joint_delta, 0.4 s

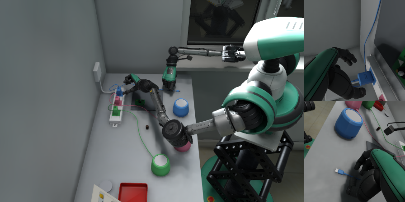R joints 62 24 -54 67 91 -88 -71, 508 -70 869, -10 -2 -99, -27 96 0, 10, tips 18 29 106, 18 65 108, 6 43 74, -10 40 66, -22 39 59. L joints 62 32 -67 80 14 -36 -10, 710 121 928, 75 37 -55, -48 87 -7, 67, tips 15 -6 125, 24 -88 126, 7 -88 125, -10 -40 66, -21 -39 59. Torso joints 272. Base. Camera -39 995 1962, 39 -59 -71, -84 -54 -1

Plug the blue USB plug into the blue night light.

R500501501502500500501499t500500500i500500500m500500500r500500500l500500499 L416570605689419443690499t500500500i500500500m500500500r500500500l500500500 B500500500
